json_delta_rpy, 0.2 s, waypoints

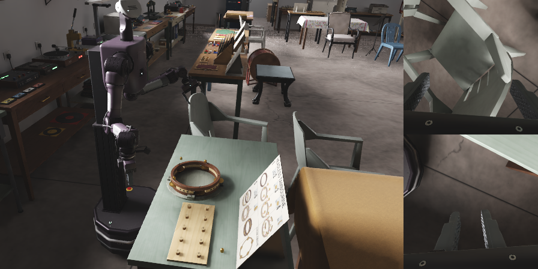R 235 -580 109, 1 0 -100, 49 -87 0, 28. L 399 320 194, 46 13 -88, -78 -41 -47, 110. Base. Camera 699 -1757 973, -11 89 -45, 99 14 3

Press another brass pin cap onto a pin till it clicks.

{"right": {"position": {"x": 31.6, "y": 43.1, "z": -0.5}, "rotation": {"roll": 0.0, "pitch": 0.3, "yaw": 0.0}, "grip": 0.29}, "left": {"position": {"x": 0.2, "y": -1.0, "z": 0.4}, "rotation": {"roll": 0.0, "pitch": 0.1, "yaw": 0.0}}}
